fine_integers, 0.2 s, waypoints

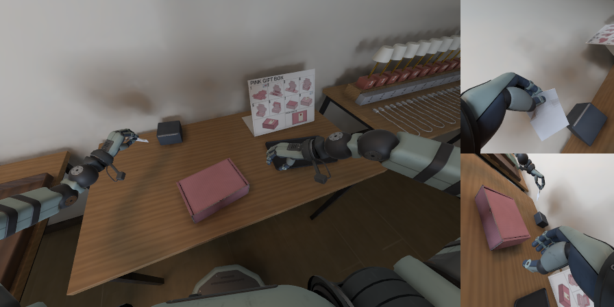R 447 -201 1003, 12 17 -98, 56 80 21, 30, tips 12 18 105, 18 60 105, 3 61 105, -10 61 102. L 629 314 1007, 74 -35 -57, -52 25 -82, 0, tips 13 -40 103, 18 -48 105, 3 -46 104, -10 -43 100. Base. Camera 133 -5 1455, 64 -8 -76, -11 -99 0
44717,-20075,100272,9127,29217,3122,3009,1228,1786,10498,1779,6038,10499,312,6070,10537,-1049,6126,10186,62912,31429,100731,-12890,20425,-10641,0,1350,-4032,10261,1790,-4766,10532,270,-4646,10404,-1037,-4342,10046,0,0,0

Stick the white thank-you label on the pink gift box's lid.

44721,-20247,100218,9132,29218,3150,3010,1224,1794,10499,1776,6045,10497,311,6080,10464,-1073,6127,10165,62863,31269,100842,-12847,20407,-10612,0,1588,-6491,8773,1633,-2821,9600,356,-3926,10027,-988,-4157,9990,-4069,-7675,2157
